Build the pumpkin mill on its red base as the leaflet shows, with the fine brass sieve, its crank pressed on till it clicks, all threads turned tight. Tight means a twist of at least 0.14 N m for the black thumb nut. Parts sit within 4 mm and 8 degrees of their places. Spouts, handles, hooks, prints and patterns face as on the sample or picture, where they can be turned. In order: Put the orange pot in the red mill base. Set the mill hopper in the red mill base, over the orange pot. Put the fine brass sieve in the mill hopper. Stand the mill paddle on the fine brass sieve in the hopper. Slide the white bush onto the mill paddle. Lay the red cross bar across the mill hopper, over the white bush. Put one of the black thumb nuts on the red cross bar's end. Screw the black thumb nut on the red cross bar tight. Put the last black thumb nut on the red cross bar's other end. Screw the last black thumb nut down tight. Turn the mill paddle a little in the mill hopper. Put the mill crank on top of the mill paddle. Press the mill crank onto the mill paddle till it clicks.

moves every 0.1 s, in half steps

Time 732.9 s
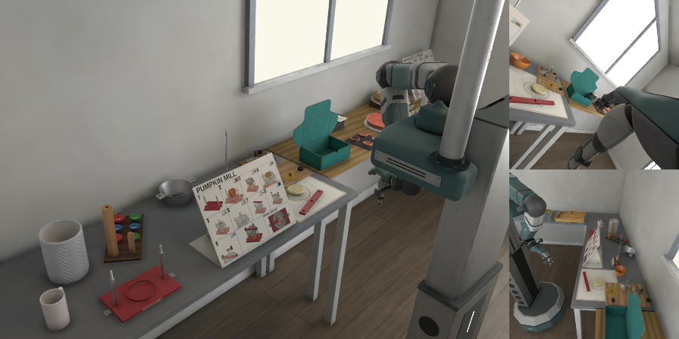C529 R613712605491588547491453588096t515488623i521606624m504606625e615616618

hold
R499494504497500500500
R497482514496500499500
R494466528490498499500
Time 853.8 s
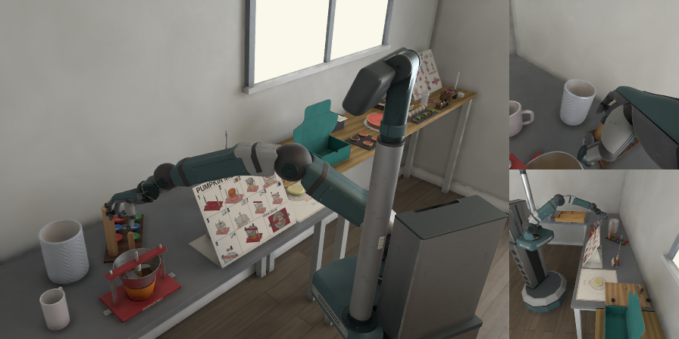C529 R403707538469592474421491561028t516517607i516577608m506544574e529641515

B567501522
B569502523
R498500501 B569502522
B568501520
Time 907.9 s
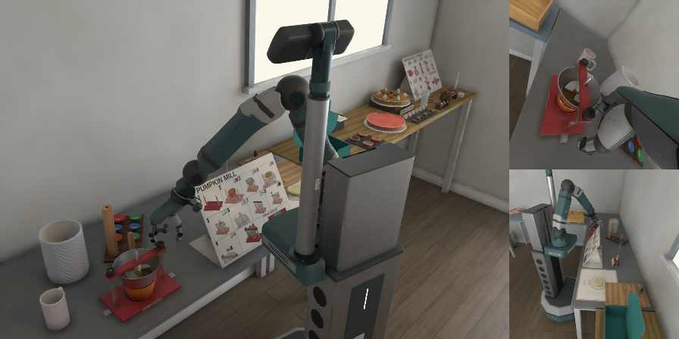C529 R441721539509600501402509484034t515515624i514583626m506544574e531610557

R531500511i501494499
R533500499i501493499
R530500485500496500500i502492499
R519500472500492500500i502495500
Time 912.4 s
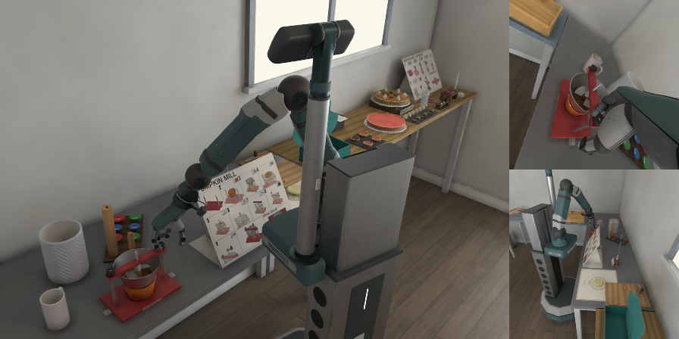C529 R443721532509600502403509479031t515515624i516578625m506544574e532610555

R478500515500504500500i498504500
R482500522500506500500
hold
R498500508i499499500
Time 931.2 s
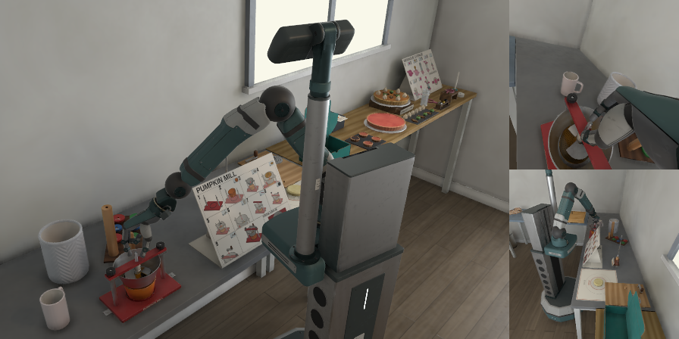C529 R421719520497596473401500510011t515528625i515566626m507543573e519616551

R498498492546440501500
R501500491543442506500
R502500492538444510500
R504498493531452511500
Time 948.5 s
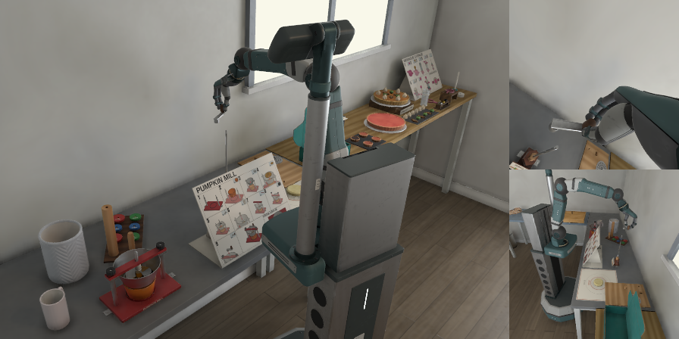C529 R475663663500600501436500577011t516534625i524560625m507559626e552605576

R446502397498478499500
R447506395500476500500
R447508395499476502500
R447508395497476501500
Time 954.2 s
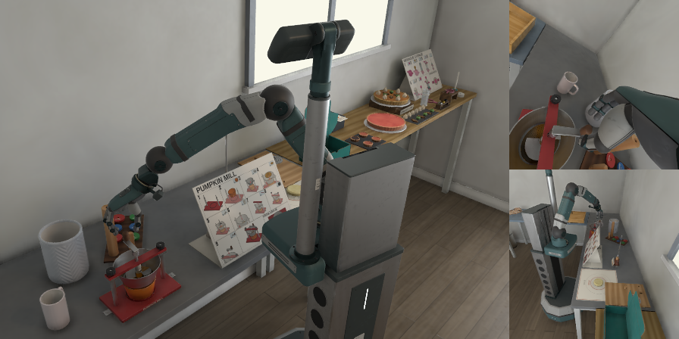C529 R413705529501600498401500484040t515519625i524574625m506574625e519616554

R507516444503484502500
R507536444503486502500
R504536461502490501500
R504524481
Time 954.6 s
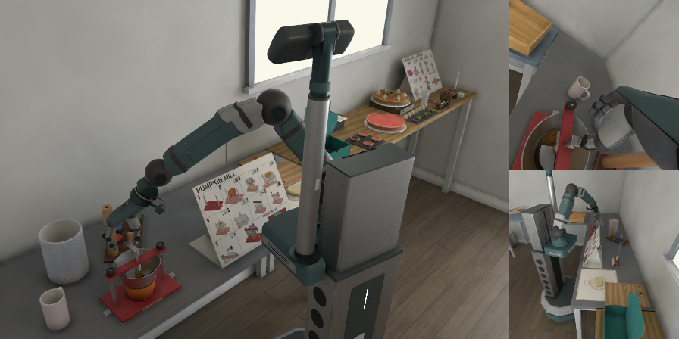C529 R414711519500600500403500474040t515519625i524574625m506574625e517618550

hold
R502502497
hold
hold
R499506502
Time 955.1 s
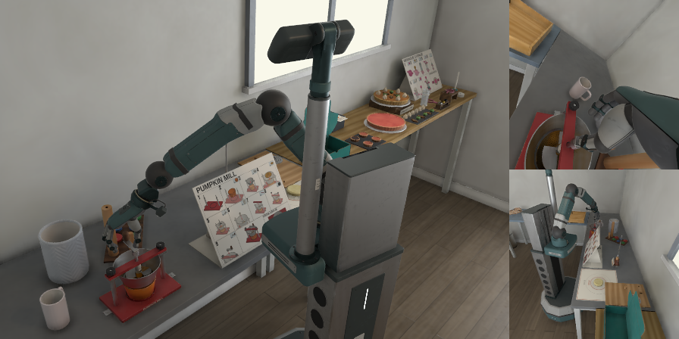C529 R414712518500600500403500474040t515519625i524574625m506574625e517618550

R496510502
R497512501
R500512500
R503516499t500501500
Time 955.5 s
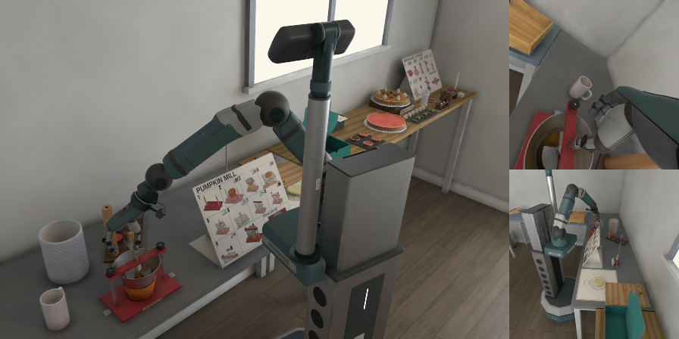C529 R414713518500600500403500474041t516518625i524574625m506574625e516619549

R502520501
R500526500
R499530502
R501534503t499503500
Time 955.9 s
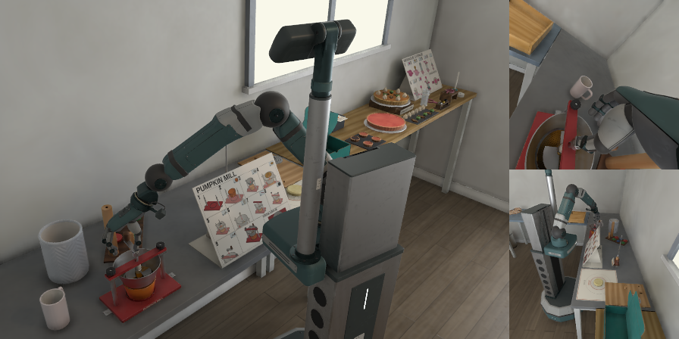C529 R414714518500600500403500474042t515517624i524574625m506574625e515619549

R501538503
hold
Rt500503500
Rt500503500
hold
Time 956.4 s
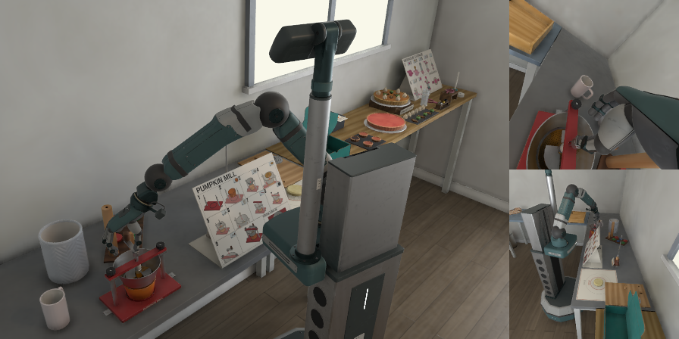C529 R414714518501600500403501474041t515518624i524574625m506574625e515619549

R498538503t500504501
R498540503
R498544503
hold
Rt500505501
hold
Rt501505501
R500544504
R500530504t501505500
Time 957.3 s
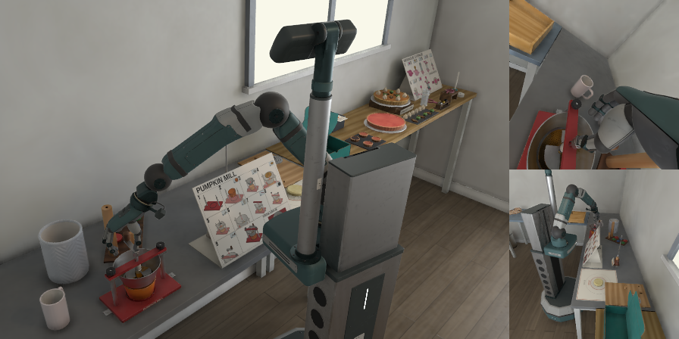C529 R414714518502600500403502474040t515519625i524574625m506574625e515620549

R500514504
R502494504500498504500
R511478504501496505500
R531484506503492506500t500499500
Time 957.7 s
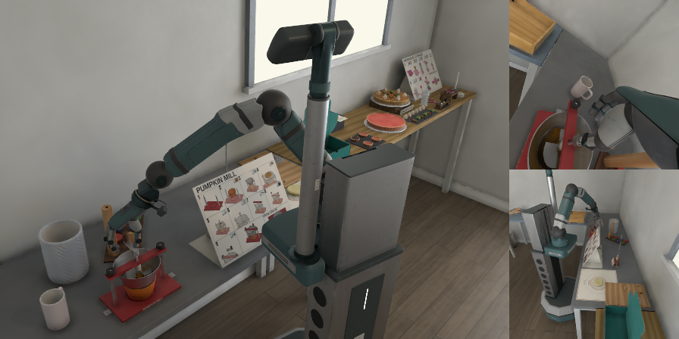C529 R416711518500600501404501472036t515523624i524574625m506574625e517618550

R546508508506488506500t500497500
R531534506505492503500
R510546503t500498500
R502546501
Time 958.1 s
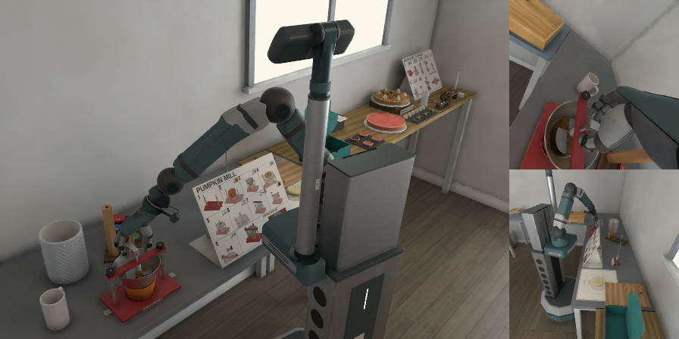C529 R421718520499600504405500468039t515520624i524574625m506574625e519616550

R500536500t500499500
R500520500
R500508500
hold
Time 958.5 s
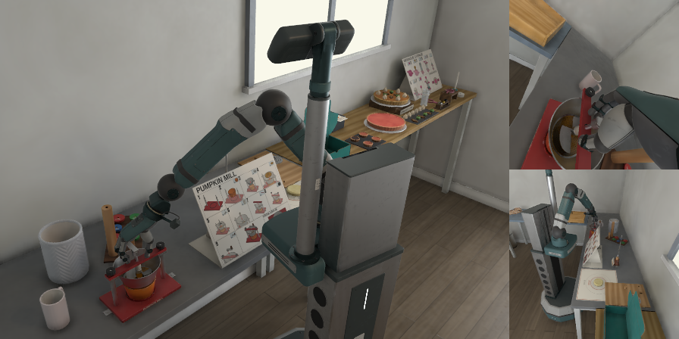C529 R421722519498600504405500468040t515519624i524574625m506574625e517618549

hold
Rt500506500i500494500m500494500
Rt500512500i500488500m500488500
Rt500512500i500488500m500488500
Rt500506500i500494500m500495500
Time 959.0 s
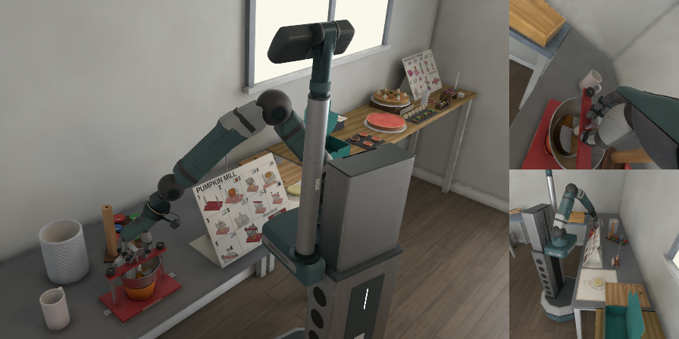C529 R421722519498600504405500468021t515529625i524565626m506564626e517618549

Rt500504499i499498499m500498499
Rt500503500i500496500m500496500
Rt500502499i500498499m500498499
Rt500506498i500496499m500496499
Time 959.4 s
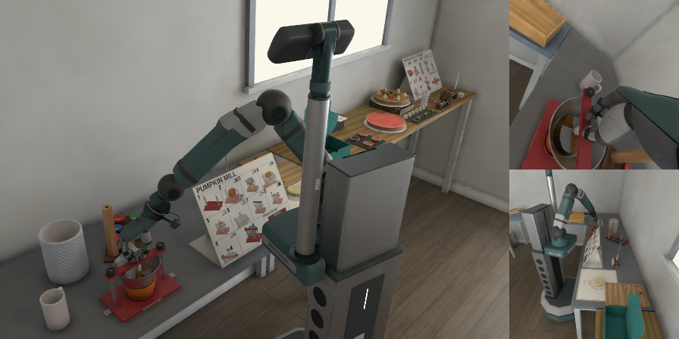C529 R421722519499600504405500468013t515533624i524560625m506561625e517618549

Rt500501500i499500500m500499500
Rt500505499i499498500m500497499
Rt501508498i499496499m500495498
Rt501510497i500495499m500495498
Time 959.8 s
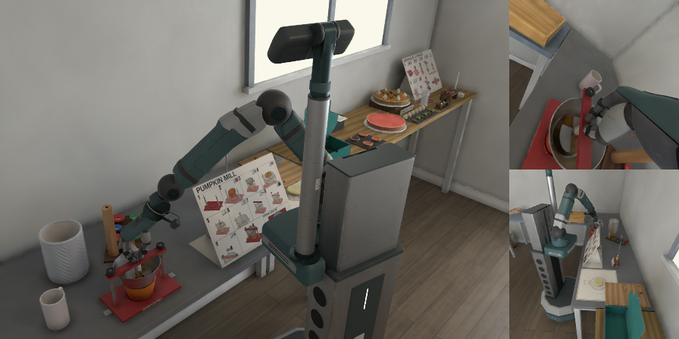C529 R421722519499600504405500468004t516539623i523557624m506559624e517618549

Rt500506498
R500494500t499502500i500499500
R500490500
R500490500
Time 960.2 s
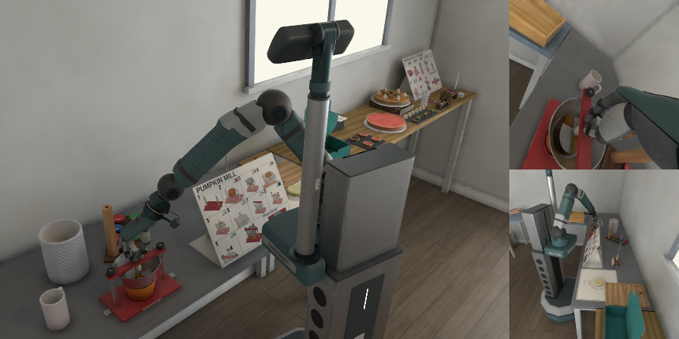C529 R421722519499600504405500468004t516538623i523555624m506559625e517618549

R500488500t500504498m500495498
Rt499504499m500496499
Rt499502499
Rt499501500i500501501m500497499
Rt499500500
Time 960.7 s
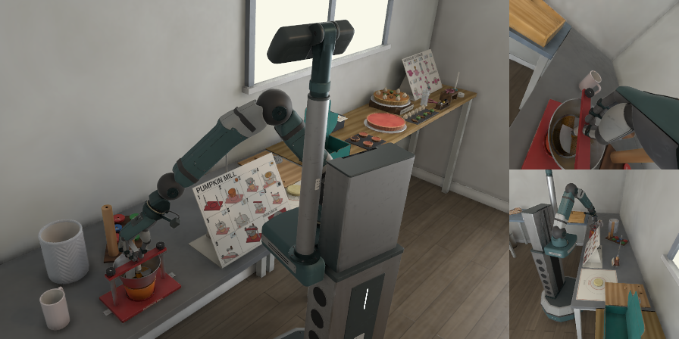C529 R421721519499600504405500468006t516537624i523556625m507559626e518618550

Rt498500500i501502501m500498499
R502498501t499500500
R502502501
R502504501t499500500
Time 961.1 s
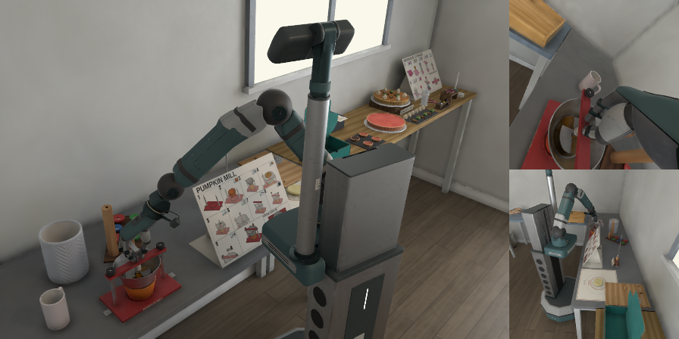C529 R421721519498600504405500468008t516535624i524558625m507559626e518618550

R502506501m500499499
hold
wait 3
Rt500499500i500501500
Rt500496500i500504500m500503500
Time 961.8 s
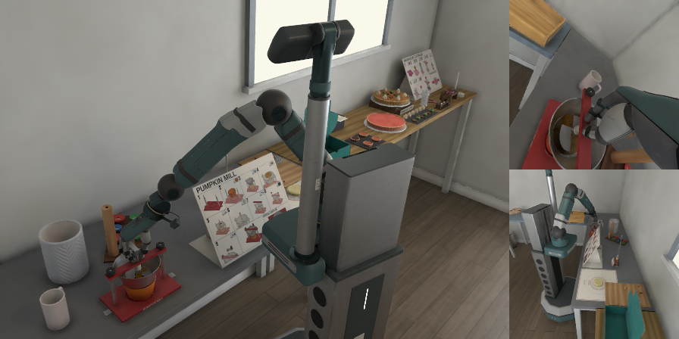C529 R421722519498600504405500468008t515535624i524558625m507559625e517618549

Rt500489500i500511500m500510500
Rt500486500i500515500m500515500
Rt500488500
Ri500507500
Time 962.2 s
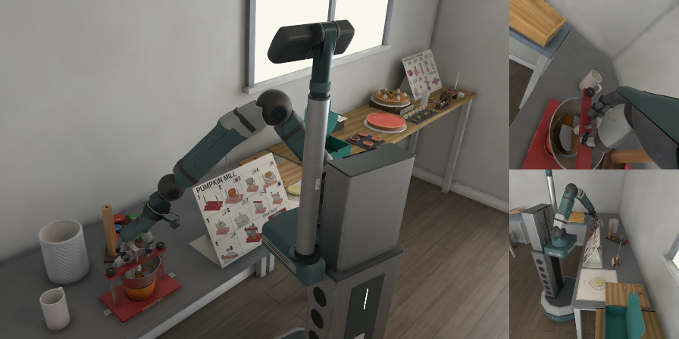C529 R421722519499600504405500468034t515523624i524572625m507572625e517618549

hold
hold
R500498500
R500484500
R500466500
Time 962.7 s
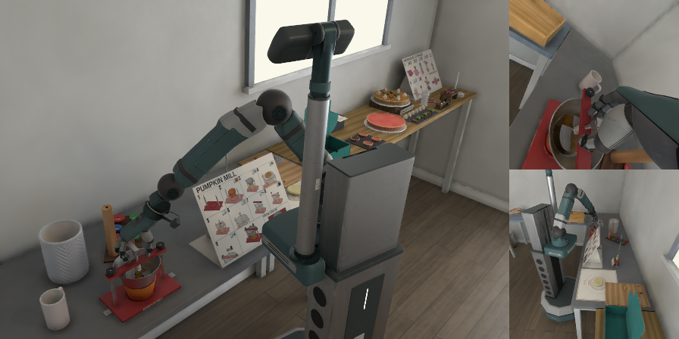C529 R421721519499600504405500468039t515520624i524574625m507574625e518617550

R499450502
R496442507500502500500
R482452527497510498500
R469472545495518497500
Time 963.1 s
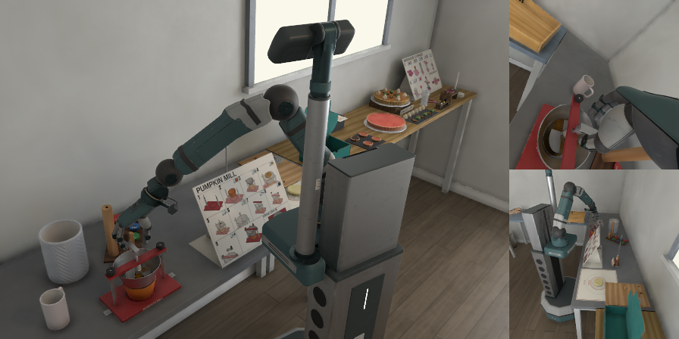C529 R420710522499600503404500471039t515520624i524574625m507574625e522615552

R471494541494518499500
R481508528496512500500
R492508514
hold
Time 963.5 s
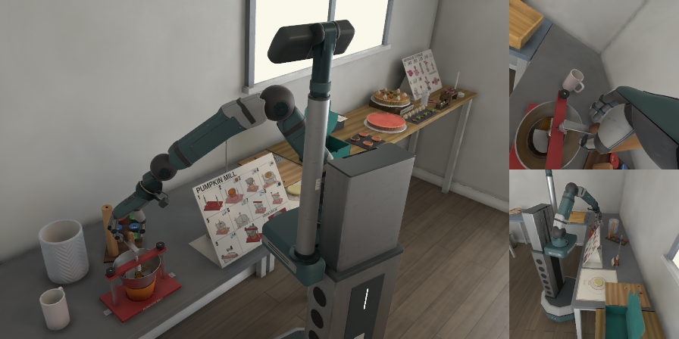C529 R415710528500600500402500480039t515520624i524574625m507574625e519616553

hold
hold
R513498517500502500500
R525498528500504500500
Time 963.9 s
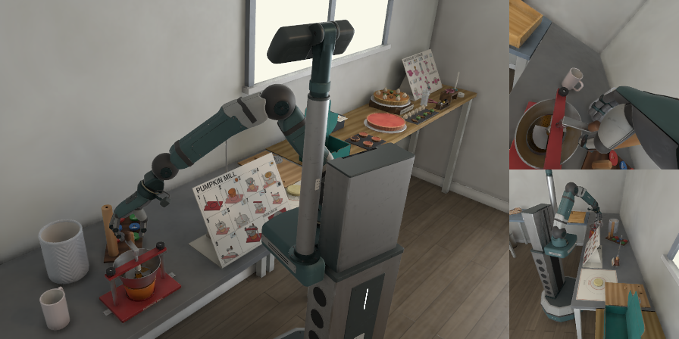C529 R417710530500600500402500481039t515520624i524574625m507574625e520615554

R534498529500504500500
R537500524500504500500
R538500518
R539500513
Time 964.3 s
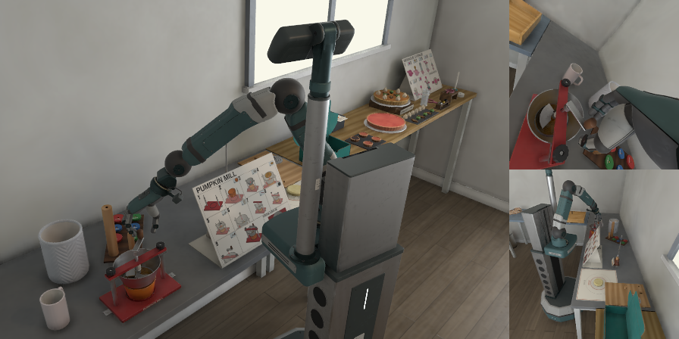C529 R425710535500600500401500483039t515520624i524574625m507574625e526612556

R536500505
R532500500501498498500
R528498496
R522500494500498500500
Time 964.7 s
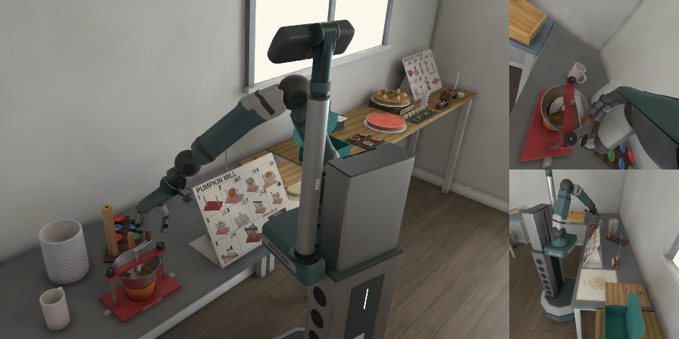C529 R431710534500600500402500482040t515520624i524575625m507574625e532609557

R513500498
hold
R500500500i499498500
Ri499497500
hold
R508500498
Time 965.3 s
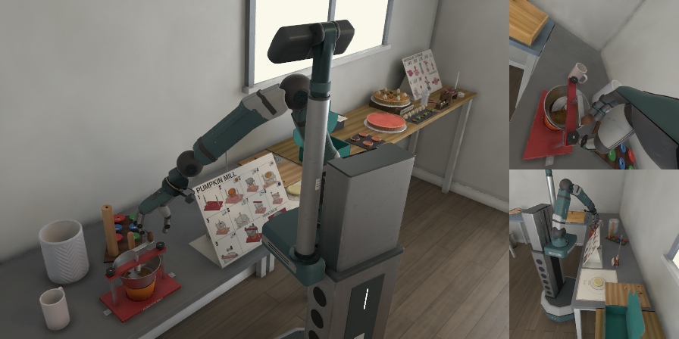C529 R432710534500600500402500482040t515519624i524576626m507574625e533609557

R515500495500498500500i499497499
hold
Ri499496499
R502500501i500495499
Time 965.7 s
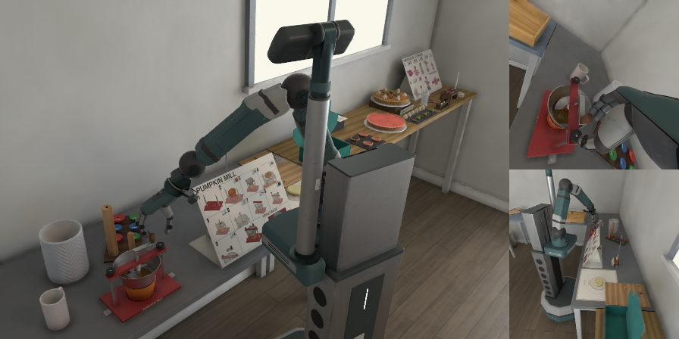C529 R434710533500600500402500481041t515519624i524576625m507574625e534609557

hold
Rt500505500i500498500m500495500
R495504497i499500500
R488508493
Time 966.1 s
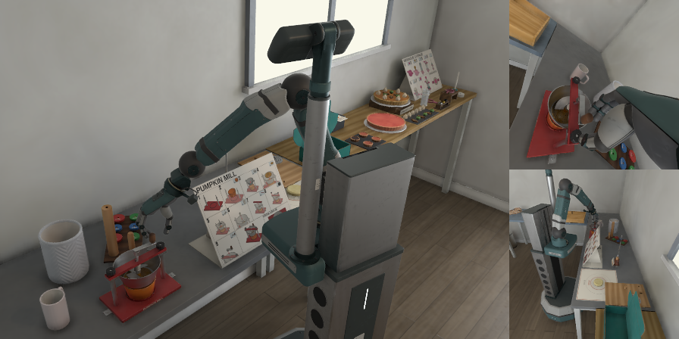C529 R434710533500600500402500481037t515521624i524576625m507572625e533609556

R484510488500498500500t500503500i500498500m499500500
R485510489t501516496i500490499m499493498
R491506495t500501500i500496500m500499500
Ri500496500
